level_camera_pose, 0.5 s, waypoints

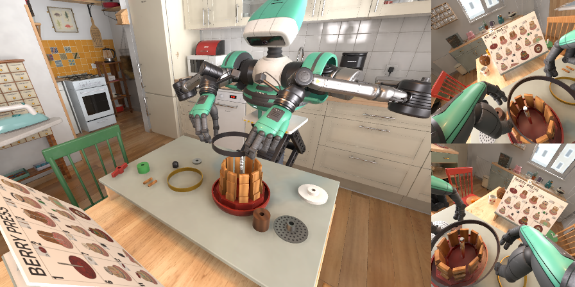R -18 280 606, 22 97 -12, -53 1 -85, 37, tips 13 22 124, 23 75 125, 6 72 125, -9 41 64, -21 40 58. L 108 285 515, -20 97 16, 59 -1 81, 40, tips 15 -20 124, 24 -74 125, 6 -75 126, -10 -40 66, -21 -39 60. Base. Camera 595, -1 45 89, 100 3 0
R496570402522597488447501415037t500500500i500500500m500500500r500500500l500500500 L527571379480597516559499581040t500500500i500500500m500500500r500500500l500500500 B500500500

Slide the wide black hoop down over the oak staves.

R502579396523597487447501415036t503500500i500499500 L532581373480597516560499580037t506498500i499500500
